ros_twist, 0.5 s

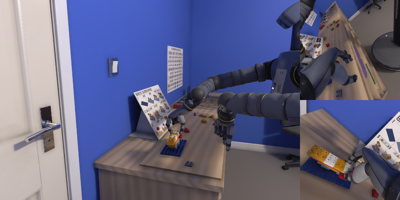R 588 40 83, 0 0 -100, 99 -16 0, 30, tips 13 23 125, 22 67 126, 5 68 125, -10 43 56, -22 42 51. L 360 210 101, 0 0 -100, 7 100 0, 46, tips 15 -16 124, 23 -77 126, 6 -77 125, -10 -41 66, -22 -39 59. Base. Camera 496 1068 440, 21 -96 -18, -98 -21 -1

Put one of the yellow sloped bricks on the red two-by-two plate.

right_twist: {linear: {x: -0.062, y: -0.176, z: 0.041}, angular: {x: 0.01, y: 0.00, z: -0.08}}
right_gripper: {position: 0.052}
right_thumb: {thumb_x: 0.002, thumb_y: -0.018, thumb_z: 0.001}
right_index: {index_x: 0.003, index_y: 0.024, index_z: 0.000}
right_middle: {middle_x: 0.002, middle_y: 0.022, middle_z: 0.001}
right_ring: {ring_x: 0.001, ring_y: -0.002, ring_z: 0.011}
right_little: {little_x: 0.001, little_y: -0.003, little_z: 0.012}
left_twist: {linear: {x: 0.000, y: 0.000, z: 0.000}, angular: {x: 0.00, y: 0.00, z: 0.00}}
left_gripper: {position: 0.046}
left_thumb: {thumb_x: 0.000, thumb_y: 0.000, thumb_z: 0.000}
left_index: {index_x: 0.000, index_y: 0.000, index_z: 0.000}
left_middle: {middle_x: 0.000, middle_y: 0.000, middle_z: 0.000}
left_ring: {ring_x: 0.000, ring_y: 0.000, ring_z: 0.000}
left_little: {little_x: 0.000, little_y: 0.000, little_z: 0.000}
cmd_vel: {linear: {x: 0.000, y: 0.000}, angular: {z: 0.000}}
